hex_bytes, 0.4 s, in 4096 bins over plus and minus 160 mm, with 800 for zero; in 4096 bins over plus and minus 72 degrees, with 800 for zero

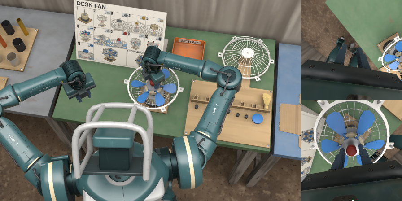R -40 1424 767, 0 100 1, 53 1 -85, 38. L -314 1346 663, -1 100 1, 88 0 47, 29. Base. Camera 1574, -3 90 43, 100 4 0

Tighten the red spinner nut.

7F97FF8037FA8082DDA82800800800800800800BC2800800800
